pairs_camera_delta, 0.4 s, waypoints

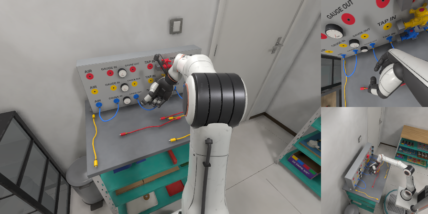R -97 -9 781, -68 73 -5, -5 2 100, 11, tips 24 43 154, 25 90 157, 9 62 105, -14 57 94, -31 55 84. Base. Head -23 38. Camera 586, 0 -78 -62

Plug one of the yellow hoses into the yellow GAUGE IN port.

position x=-60 y=+44 z=-43 rotation rx=+9.5 ry=-26.4 rz=-12.6 grip=+1 thumb thumb_x=+0 thumb_y=+0 thumb_z=+0 index index_x=+0 index_y=+0 index_z=-1 middle middle_x=+0 middle_y=+0 middle_z=+0 ring ring_x=+0 ring_y=+0 ring_z=-1 little little_x=+1 little_y=+0 little_z=+0 | base forward=+0 left=+0 turn_left=+0.0 | head pan=+0.6 tilt=+0.1
